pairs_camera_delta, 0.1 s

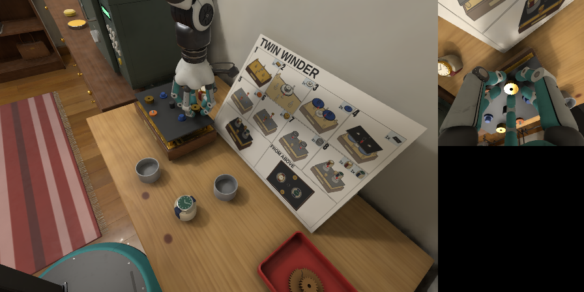R -67 -115 639, -5 65 76, -82 40 -40, 40, tips 0 -28 146, 26 -9 147, 17 22 146, -16 22 146, -27 -9 147. Camera 505, 5 -65 -76

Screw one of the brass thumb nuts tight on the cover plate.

position x=+0 y=+0 z=+0 grip=-4 thumb thumb_x=+0 thumb_y=+3 thumb_z=+0 index index_x=-4 index_y=+1 index_z=+0 middle middle_x=-2 middle_y=-2 middle_z=+0 ring ring_x=+2 ring_y=-3 ring_z=+0 little little_x=+3 little_y=+1 little_z=+0
